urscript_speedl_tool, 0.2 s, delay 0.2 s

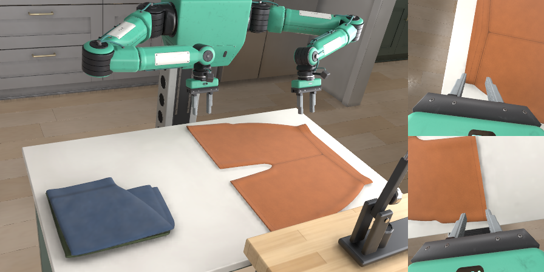R 88 792 1451, 11 97 -22, -90 0 -44, 46. L 499 788 1539, 17 93 -32, -90 1 -44, 46. Base. Camera 885, 6 53 85, 99 -12 0

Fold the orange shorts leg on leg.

speedl(in_tool([-0.048, -0.002, 0.053, -0.03, 0.16, -0.01]), a=5) # right
rq_move(149) # right
speedl(in_tool([-0.042, -0.003, 0.058, -0.03, 0.21, -0.02]), a=5) # left
rq_move(148) # left
set_base([0.000, 0.000, 0.00])
